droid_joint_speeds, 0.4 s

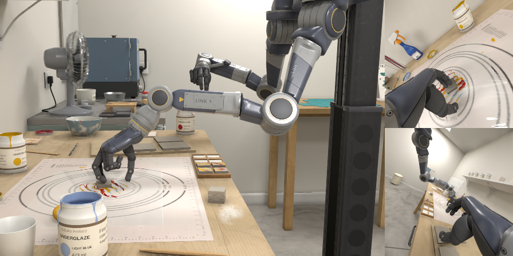R joints 85 42 -61 88 112 -105 -69, 361 -272 1061, 0 57 -82, 21 80 56, 50, tips 15 14 125, 24 79 126, 6 80 126, -10 40 66, -22 39 59. L joints 35 40 -46 64 15 -56 20, 636 298 884, 3 0 -100, -98 -20 -3, 48, tips 15 -16 125, 24 -79 125, 6 -78 125, -10 -41 66, -21 -40 59. Torso joints 671. Base. Camera 486 1407 1206, -5 -98 -17, -100 5 0

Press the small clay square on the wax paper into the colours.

[0.00, 0.00, 0.00, 0.00, 0.00, 0.00, 0.00, 0.48, 0.000, 0.000, 0.000, 0.000, 0.000, 0.000, 0.000, 0.000, 0.000, 0.000, 0.000, 0.000, 0.000, 0.000, 0.000, 0.00, 0.00, 0.00, -0.01, 0.00, 0.01, 0.00, 0.51, 0.000, 0.000, 0.000, 0.000, 0.002, -0.001, 0.000, -0.003, 0.001, 0.000, 0.000, 0.000, 0.000, 0.000, 0.000, 0.000, 0.000, 0.000, 0.000]
